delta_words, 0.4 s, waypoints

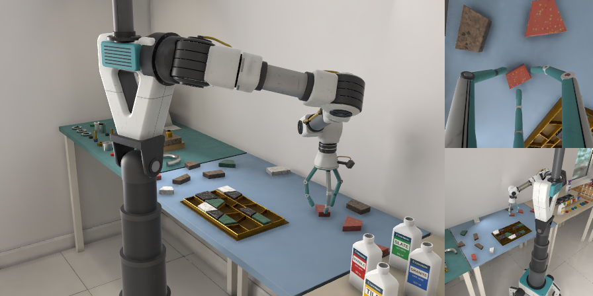R 357 721 1541, 0 100 0, -86 0 -50, 62, tips 0 -37 200, 33 19 199, -33 19 199. Base. Camera 752, 0 31 95, 100 0 0

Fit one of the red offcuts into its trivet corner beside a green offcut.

R down 11 near 1 tipaway 0 close 16t500510500i493497500m507497500 B500500500
